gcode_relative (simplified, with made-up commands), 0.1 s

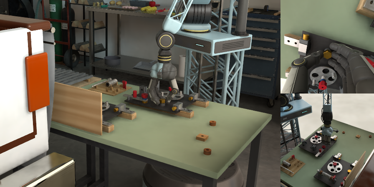R 461 211 57, 0 1 -100, 56 -83 -1, 21, tips 0 -22 176, 30 16 177, 0 22 179, -30 15 176. Base. Camera 1646 1548 674, -59 -75 -32, -79 61 2

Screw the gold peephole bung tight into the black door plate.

G91 G1 X-0.7 Y0.2 Z0.0 A-0.2 B0.1 C-9.6 S6.6
M100 (thumb) 0.0 1.3 -0.1
